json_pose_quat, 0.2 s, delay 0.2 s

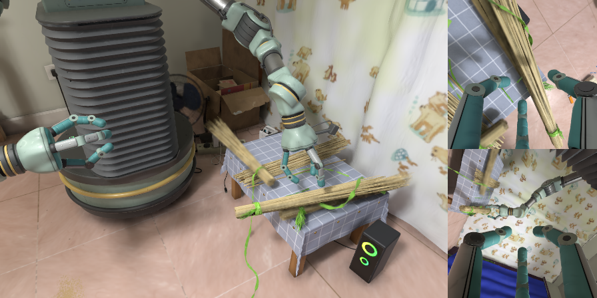R 491 -93 530, -5 100 0, 1 0 100, 42, tips 0 -29 147, 25 15 147, -25 14 147. L 638 377 338, 40 11 -91, 91 -14 38, 64, tips 0 56 147, 27 -16 147, -28 -16 147. Camera 1063 -102 834, -74 38 -56, 47 88 -2
{"right": {"position": [0.491, -0.093, 0.530], "rotation": [0.021, 0.015, -0.707, -0.707], "gripper": 0.042, "thumb": [0.000, -0.029, 0.147], "index": [0.025, 0.015, 0.147], "middle": [-0.025, 0.014, 0.147]}, "left": {"position": [0.638, 0.377, 0.338], "rotation": [0.093, 0.731, 0.648, 0.191], "gripper": 0.064, "thumb": [0.000, 0.056, 0.147], "index": [0.027, -0.016, 0.147], "middle": [-0.028, -0.016, 0.147]}}

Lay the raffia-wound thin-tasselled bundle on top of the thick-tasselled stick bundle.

{"right": {"index": [0.026, 0.015, 0.147]}, "left": {"position": [0.598, 0.374, 0.412], "rotation": [0.093, 0.732, 0.648, 0.188]}}
